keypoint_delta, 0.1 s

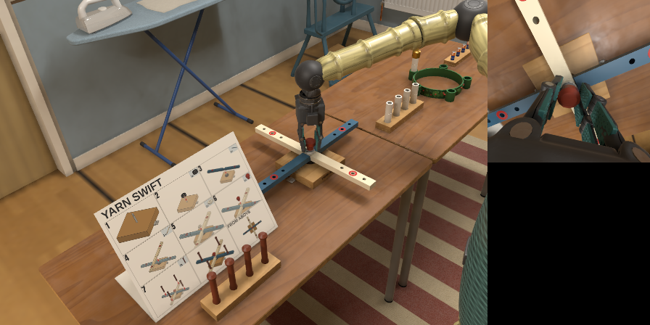R 133 859 1187, 0 100 0, 100 0 4, 32. Base. Camera 959, -5 61 79, 100 9 0

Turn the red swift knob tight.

R500500501515501518490500481 B500500500
